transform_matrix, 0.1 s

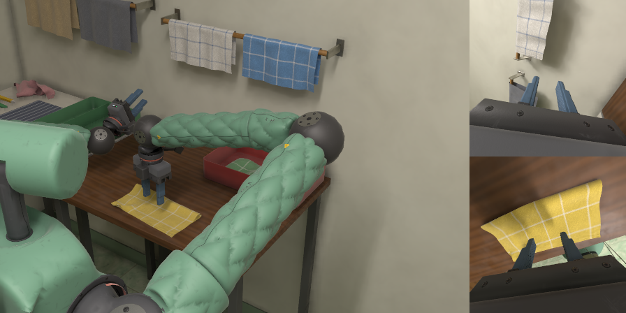R 595 196 56, 0 2 -100, -15 -99 -1, 50. L 829 446 220, 93 2 36, 36 1 -93, 35. Camera -357 -710 903, 73 48 -48, 56 -83 2
right matrix: 0.989 -0.150 0.000 0.595 -0.150 -0.989 0.015 0.196 -0.003 -0.015 -1.000 0.056; gripper: 0.050
left matrix: 0.026 0.364 0.931 0.829 -1.000 0.010 0.024 0.446 -0.001 -0.932 0.364 0.220; gripper: 0.035

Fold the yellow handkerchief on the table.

right matrix: 0.998 -0.065 -0.003 0.597 -0.065 -0.998 0.005 0.198 -0.003 -0.004 -1.000 0.042
left matrix: 0.026 0.490 0.871 0.845 -1.000 0.011 0.023 0.445 0.002 -0.872 0.490 0.224
